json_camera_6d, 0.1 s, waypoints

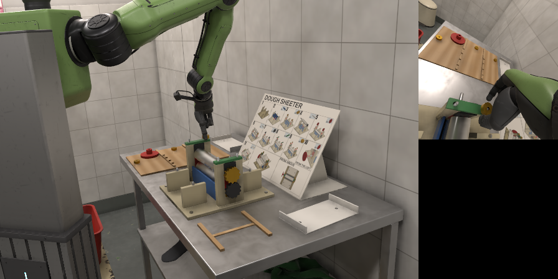R -16 -16 1344, 17 97 19, -5 -19 98, 20, tips 15 22 124, 15 71 125, 7 43 74, -10 40 66. Base. Camera 533, -6 -96 -28
{"arm": {"position": [-0.016, -0.016, 1.344], "rotation": [-0.985, 0.172, -0.014, -0.047, -0.189, 0.981], "gripper": 0.020, "thumb": [0.015, 0.022, 0.124], "index": [0.015, 0.071, 0.125], "middle": [0.007, 0.043, 0.074], "ring": [-0.010, 0.040, 0.066]}, "base": [0.000, 0.000, 0.000]}

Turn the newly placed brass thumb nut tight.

{"arm": {"position": [-0.016, -0.015, 1.343], "rotation": [-0.985, 0.172, -0.013, -0.046, -0.188, 0.981], "gripper": 0.019, "thumb": [0.015, 0.024, 0.124], "index": [0.015, 0.071, 0.125], "middle": [0.007, 0.043, 0.074], "ring": [-0.010, 0.040, 0.067]}, "base": [0.000, 0.000, 0.001]}
